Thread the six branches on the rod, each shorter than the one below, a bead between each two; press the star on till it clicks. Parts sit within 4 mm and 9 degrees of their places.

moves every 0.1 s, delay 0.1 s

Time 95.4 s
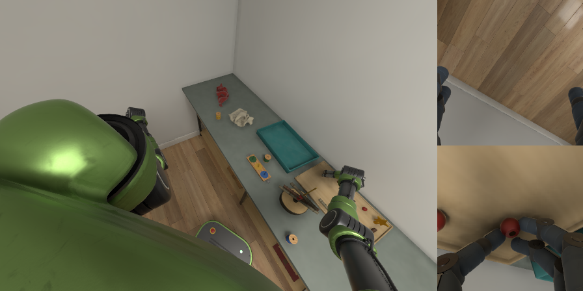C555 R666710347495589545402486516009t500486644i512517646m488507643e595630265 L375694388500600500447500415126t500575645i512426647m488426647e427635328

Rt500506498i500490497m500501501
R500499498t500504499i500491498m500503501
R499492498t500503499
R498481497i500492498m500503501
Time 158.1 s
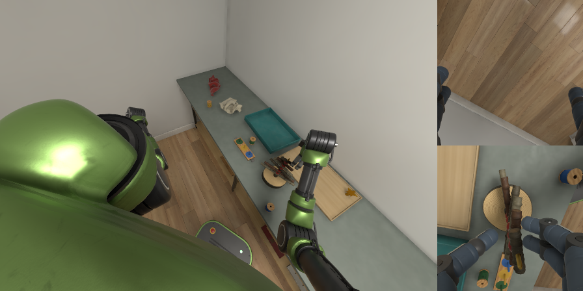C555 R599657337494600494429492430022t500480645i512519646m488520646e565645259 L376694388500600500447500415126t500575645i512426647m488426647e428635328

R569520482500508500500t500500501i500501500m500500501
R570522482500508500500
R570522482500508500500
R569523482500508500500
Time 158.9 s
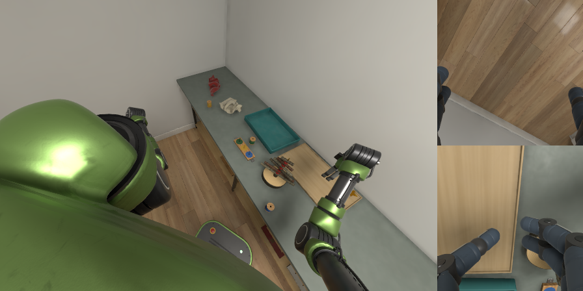C555 R641671327492600495418490443023t500480646i512520646m488520647e580642256 L375694388500600500447500415126t500575645i512426647m488426647e428635328

R568527483500508500500
R567529483500508500500
R566531483500508500500
R564533483500508500500
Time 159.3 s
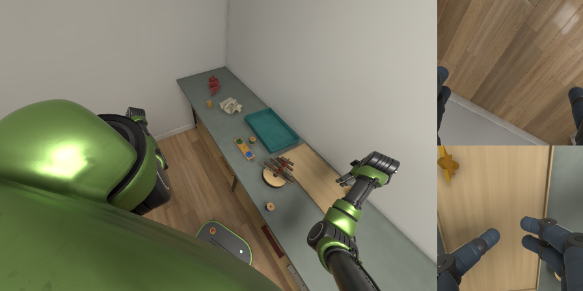C555 R659678323491599495415489449023t500480646i512520646m488520647e590637257 L375694388500600500447500415126t500575645i512426647m488426647e427635328

R562535484500508499500
R554533486500507499500
R544528489500505499500
R530520492
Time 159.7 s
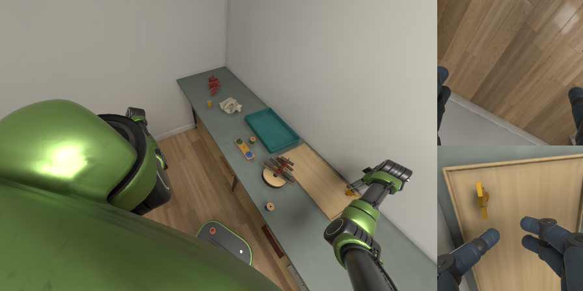C555 R677689319490599495411489456023t500480646i512520646m488520647e601629260 L375694388500600500447500415126t500575645i512426647m488426647e427635328

R519513494501502499500
R510507496
hold
hold
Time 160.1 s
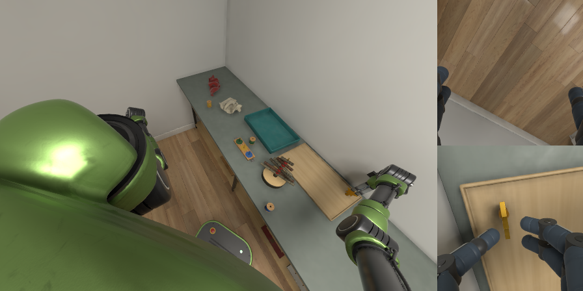C555 R684693317490599496410490458023t500480646i512520646m488520647e605626260 L375694388500600500447500415126t500575645i512426647m488426647e427635328

R501500499500500500500
R500499499
R500499499
hold
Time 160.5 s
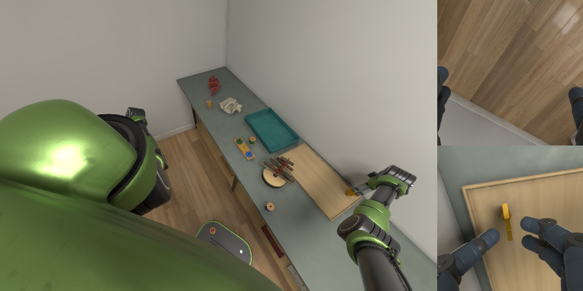C555 R684693317491599496410490458023t500480646i512520646m488520647e605625260 L375694388500600500447500415126t500575645i512426647m488426647e427635328

hold
hold
R499500499
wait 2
R499501499
R499504500500501500500
R499508500
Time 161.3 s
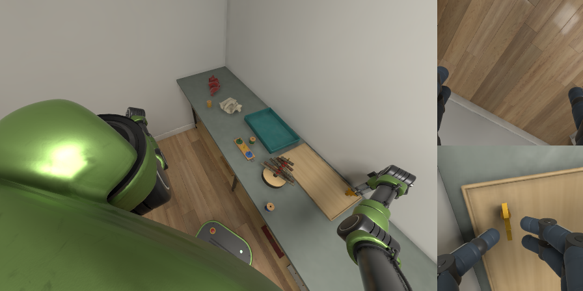C555 R684694318490599496410490459023t500480646i512520646m488520647e605626260 L375694388500600500447500415126t500575645i512426647m488426647e427635328

R499511499
R500514499
R500515499
R500516499
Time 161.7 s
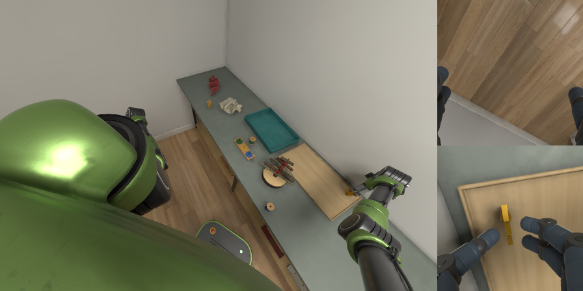C555 R684698318490599496409489459023t500480646i512520646m488520647e606624261 L375694388500600500447500415126t500575645i512426647m488426647e427635328

R500515498t500505500i500496501m500495500
R500512498t500506500i500496501m500494500
R500508499t500506500i500495500m500494500
Rt500506500i500494500m500494500
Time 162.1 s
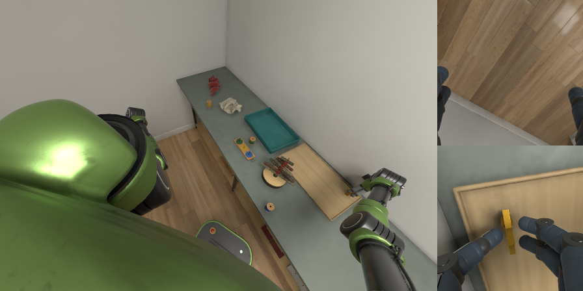C555 R684702318490599496409489459014t500485646i512516647m488515647e607623262 L375694388500600500447500415126t500575645i512426647m488426647e427635328

Rt500506500i500494500m500494500
Rt500506500i500494500m500494500
Rt500506499i500494499m500494499
Rt500506497i500495498m500495498
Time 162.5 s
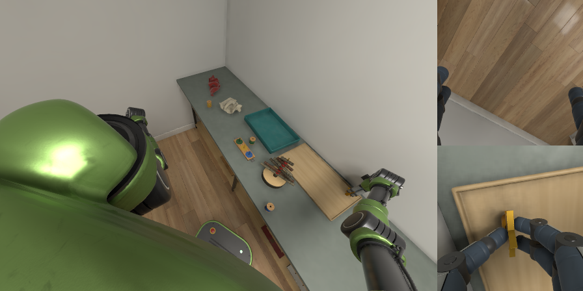C555 R684703318490599496409490459004t500490647i512511647m488510648e607623262 L375694388500600500447500415126t500575645i512426647m488426647e427635328

Rt500517491i500487494m500487494
Rt500526484i500479489m500479489
Rt500529481i500477487m500476487
Rt500528482i500477488
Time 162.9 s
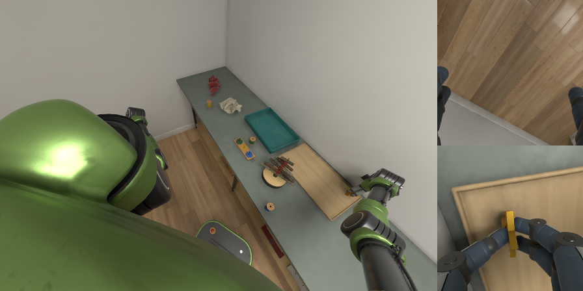C555 R684703318490599496409490459000t500492644i512510646m488509647e607623262 L375694388500600500447500415126t500575645i512426647m488426647e427635328

Rt500527483
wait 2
R500489498
R498478499
R489465501500498500500
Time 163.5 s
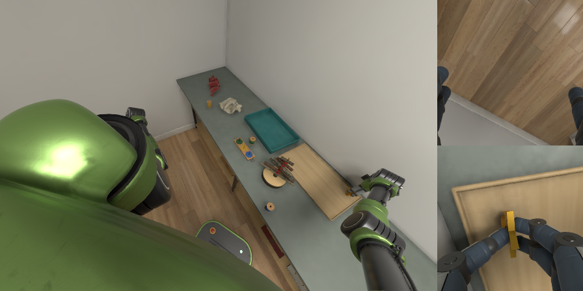C555 R684700318491599496409490459000t500492644i512510646m488509647e606624261 L375694388500600500447500415126t500575645i512426647m488426647e427635328

R477458504500496500500
R461455508500494500500
R449456511500493501500
R442458512500491501500
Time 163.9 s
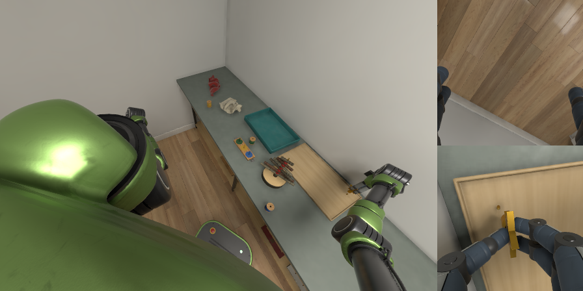C555 R677689320491600496411490455000t500492644i512510646m488509647e598632259 L375694388500600500447500415126t500575645i512426647m488426647e427635328

R438459513500491501500
R437460513500491501500
R437460514500491501500
R437460514499490501500
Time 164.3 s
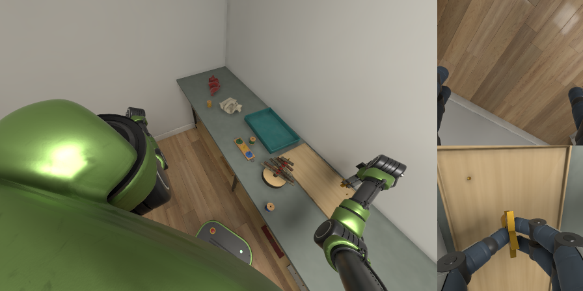C555 R658677324491600495415490447000t500492644i512510646m488509647e588639257 L375694388500600500447500415126t500575645i512426647m488426647e427635328

R437459514499490501500
R437460514499490501500
R437460514500491501500
R437460514500491501500
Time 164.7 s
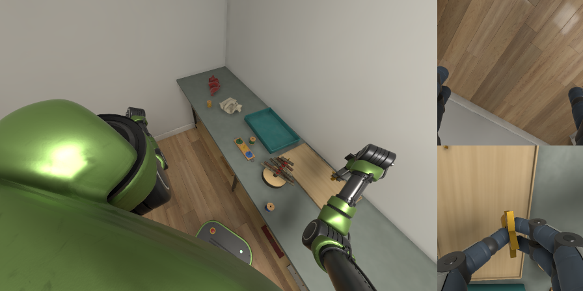C555 R637663329492599493422490438000t500492644i512510646m488509647e580641259 L375694388500600500447500415126t500575645i512426647m488426647e427635328

R438460514500491501500
R438460514499491501500
R438460514499490501500t500526484m500475486
R437461514500490501500
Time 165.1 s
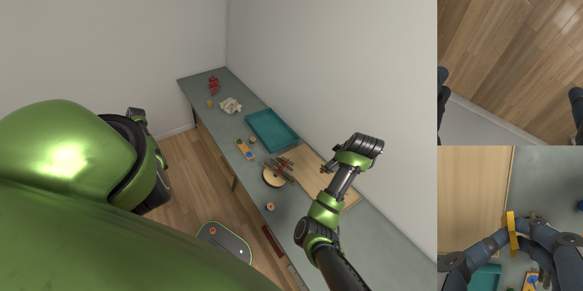C555 R618651334493599492429489431000t500492644i512510646m488509647e575641263 L375694388500600500447500415126t500575645i512426647m488426647e428635328

R435464514500490501500
R433471514500491501500
R432477514500491501500
R436485514500491501500
